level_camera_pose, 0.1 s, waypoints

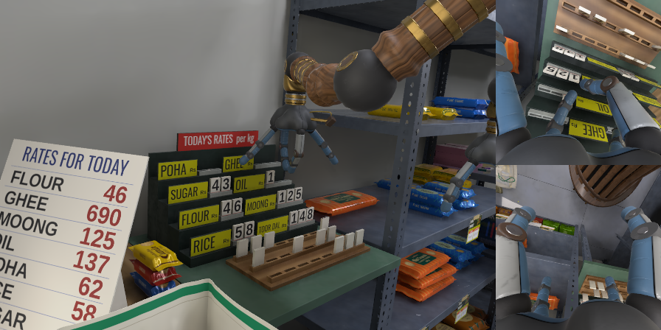R 604 255 927, 0 100 0, -98 0 -19, 195, tips 0 -110 179, 109 0 179, 0 109 179, -109 0 179. L 136 227 1125, -1 100 1, 28 1 -96, 16, tips 0 18 179, 145 0 158, 0 -18 179, -142 0 161. Base. Camera 436, 1 20 98, 100 -7 0
R651564482500600500402500481195t500500500i500500500m500500500r500500500 L534557531499600501528501404016t500500500i500500500m500500500r500500500 B500500500

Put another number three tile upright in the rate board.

L539559525500600500476500403016r495500496
